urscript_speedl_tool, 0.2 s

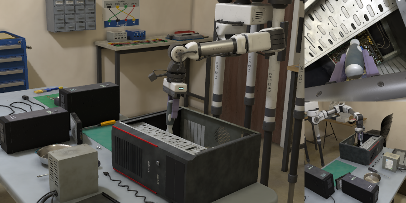R 80 503 1568, -7 100 -5, -35 2 94, 31. Base. Camera 731, 0 28 96, 100 -1 0

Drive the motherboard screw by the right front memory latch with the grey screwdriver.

speedl(in_tool([0.000, -0.011, 0.001, 0.01, -0.01, 2.18]), a=5)
rq_move(205)
set_base([0.000, 0.000, 0.00])
